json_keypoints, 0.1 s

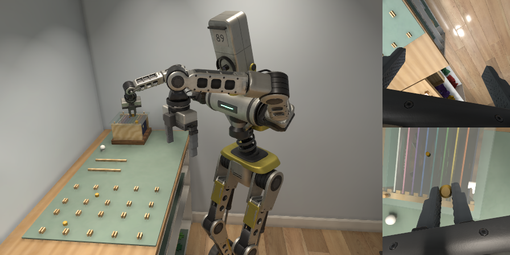R 219 -697 196, -18 -38 -91, -90 43 0, 16. L 500 197 431, 0 0 -100, 0 100 0, 110. Base. Camera 969 873 860, -55 -73 -41, -78 62 -4
{"right": {"points": [240.7, -651.2, 304.9, 235.2, -704.7, 196.1, 202.3, -689.1, 196.2]}, "left": {"points": [499.7, 197.5, 550.6, 499.7, 262.3, 430.5, 499.9, 132.3, 430.7]}, "base": [0.0, 0.0, 0.000]}

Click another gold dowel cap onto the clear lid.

{"right": {"points": [201.0, -684.9, 312.9, 181.5, -732.8, 204.2, 164.4, -721.5, 204.2]}, "base": [0.3, 0.1, 0.000]}
